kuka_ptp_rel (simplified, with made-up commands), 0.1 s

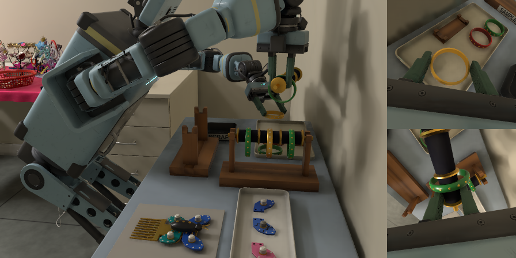R joints 154 36 -92 77 -72 108 153, 582 -246 233, 0 0 -100, 94 -33 0, 29. L joints 115 52 -81 113 -97 36 3, 583 97 60, 42 -72 -55, -85 -53 5, 69. Torso joints 232. Base. Camera 530 -1178 431, -16 93 -33, 99 17 -2

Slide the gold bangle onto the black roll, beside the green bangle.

R: GRIP(17.9)
L: PTP_REL {A1 0.29, A2 -1.31, A3 1.16, A4 -0.44, A5 -0.83, A6 0.33, A7 7.57}
L: GRIP(59.7)
